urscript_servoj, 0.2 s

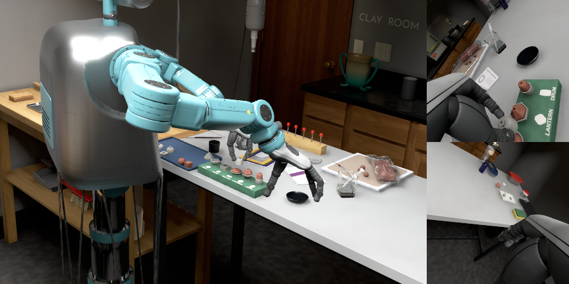R joints 77 108 -92 127 53 -52 58, 323 -504 222, 0 1 -100, 91 -42 0, 96, tips 15 -12 123, 21 106 124, 4 106 125. L joints 65 23 -93 100 30 -66 71, 450 20 98, -1 0 -100, -95 32 1, 9, tips 15 -30 125, 15 -65 126, 6 -43 71. Torso joints 570. Base. Camera -394 -1588 829, 39 85 -35, 91 -41 4
servoj([1.3504, 1.8889, -1.5995, 2.2125, 0.9280, -0.9117, 1.0192]) # right
rq_move(0) # right
set_thumb([0.015, -0.012, 0.123]) # right
set_index([0.021, 0.106, 0.124]) # right
set_middle([0.004, 0.106, 0.125]) # right
servoj([1.1365, 0.4042, -1.6264, 1.7516, 0.5228, -1.1578, 1.2437]) # left
rq_move(230) # left
set_thumb([0.015, -0.030, 0.125]) # left
set_index([0.015, -0.065, 0.126]) # left
set_middle([0.006, -0.043, 0.071]) # left
set_torso([0.570])
set_base([0.000, 0.000, 0.0000])

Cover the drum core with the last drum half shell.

servoj([1.3506, 1.8902, -1.5989, 2.2130, 0.9299, -0.9106, 1.0180]) # right
servoj([1.1282, 0.2009, -1.5977, 1.5309, 0.5051, -1.2327, 1.3240]) # left
rq_move(255) # left
set_thumb([0.015, -0.033, 0.124]) # left
set_index([0.016, -0.062, 0.125]) # left
